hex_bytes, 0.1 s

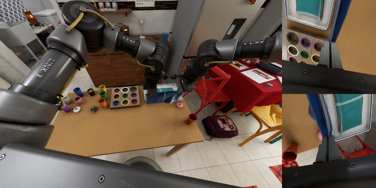R 251 452 418, -2 97 22, -11 -22 97, 2. L 54 453 394, -1 98 22, 12 22 -97, 2. Base. Camera 634, 0 76 65, 100 0 0

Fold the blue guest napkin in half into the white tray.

800800800800800800FFF800800800800800800FFF800800800
